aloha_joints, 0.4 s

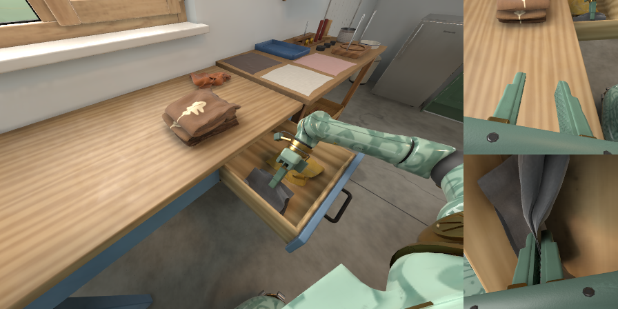R joints 39 71 -29 114 136 -92 -143, 432 -269 689, -18 63 -76, 22 -72 -66, 4. L joints 112 81 -67 105 -67 86 -88, 532 292 979, 22 -81 -54, -97 -12 -21, 35. Torso joints 102. Base. Head -26 49. Camera 258 -34 1126, 60 -29 -75, -43 -90 0
[1.947, 1.419, -1.175, 1.832, -1.161, 1.494, -1.544, 0.32, 0.679, 1.235, -0.515, 1.997, 2.370, -1.606, -2.489, 0.03, 0.102, 0.000, 0.000, 0.000, -0.448, 0.848]

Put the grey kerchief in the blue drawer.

[1.947, 1.419, -1.175, 1.832, -1.161, 1.494, -1.544, 0.32, 0.674, 1.241, -0.509, 1.957, 2.391, -1.623, -2.524, 0.06, 0.102, 0.000, 0.000, 0.000, -0.448, 0.848]
